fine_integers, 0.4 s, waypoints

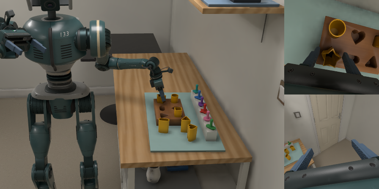R 446 -26 1347, 61 72 -32, 79 -57 23, 110. L -37 565 890, 3 31 -95, 100 -6 1, 65. Base. Camera 1718 244 1797, -89 10 -45, 10 99 2
44640,-2586,134684,-19479,-12182,-15701,11000,-3675,56461,88970,-21221,-19978,-3509,6458,0,0,0

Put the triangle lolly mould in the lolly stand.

44655,-2604,134692,-19477,-12181,-15703,11000,-187,57539,95593,-22615,-18523,-3795,6058,-1,-10,-1
